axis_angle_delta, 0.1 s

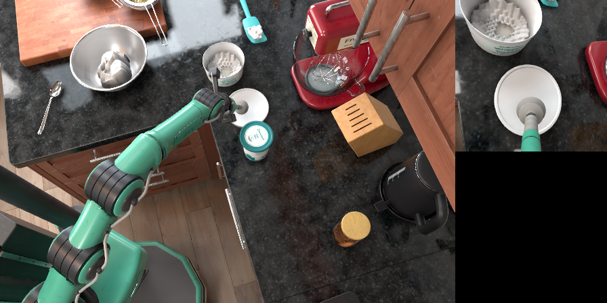R 132 713 56, 5 50 -86, 76 54 36, 40. Camera 430 207 1184, -22 30 -93, 87 49 -5

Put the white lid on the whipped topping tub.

position: 0.0 0.5 -3.4; rotation: -0.99 0.13 0.00 4.7
